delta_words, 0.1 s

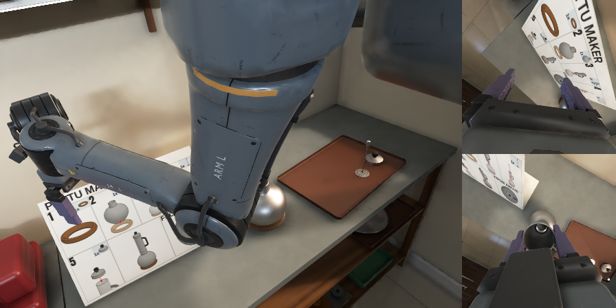R 24 360 645, -35 93 12, 32 0 95, 57. L -358 391 437, -2 100 4, 25 -3 97, 94. Base. Camera 712, -7 57 82, 99 12 0

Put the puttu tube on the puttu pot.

R down 12 close 10 L right 0 B500500500
